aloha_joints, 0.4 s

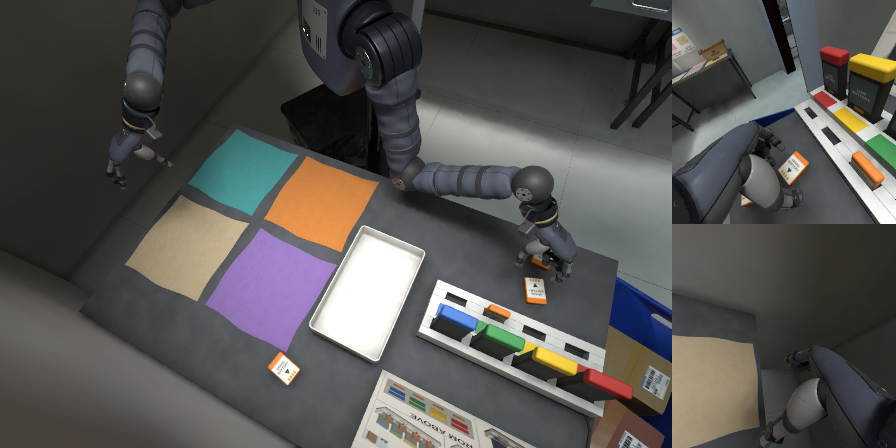R joints 85 13 -91 83 -130 76 -104, 623 21 200, 0 0 -100, 100 0 0, 96, tips 15 -12 123, 21 106 124, 4 106 125, -13 107 122, -28 104 102. L joints -5 11 114 115 7 -87 16, -68 668 108, 23 14 -96, 53 -85 0, 39, tips 15 -9 125, 15 -84 125, 6 -44 74, -10 -40 66, -21 -39 60. Torso joints 742. Base. Camera 425 732 891, -18 -45 -88, -88 48 -6
[-0.090, 0.184, 1.986, 2.003, 0.129, -1.523, 0.286, 0.41, 0.015, -0.009, 0.125, 0.015, -0.084, 0.125, 0.006, -0.044, 0.074, -0.010, -0.040, 0.066, -0.021, -0.039, 0.060, 1.483, 0.224, -1.596, 1.446, -2.274, 1.320, -1.818, 1.00, 0.015, -0.012, 0.123, 0.021, 0.106, 0.124, 0.004, 0.106, 0.125, -0.013, 0.107, 0.122, -0.028, 0.104, 0.102, 0.742, 0.000, 0.000, 0.000]

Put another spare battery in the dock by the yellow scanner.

[-0.198, 0.196, 1.897, 1.955, -0.032, -1.584, 0.244, 0.41, 0.015, -0.010, 0.125, 0.015, -0.085, 0.125, 0.006, -0.044, 0.074, -0.010, -0.040, 0.066, -0.021, -0.039, 0.059, 1.483, 0.223, -1.597, 1.446, -2.274, 1.320, -1.818, 1.00, 0.015, -0.012, 0.123, 0.021, 0.106, 0.124, 0.004, 0.106, 0.125, -0.013, 0.107, 0.122, -0.028, 0.104, 0.102, 0.742, 0.000, 0.000, 0.000]
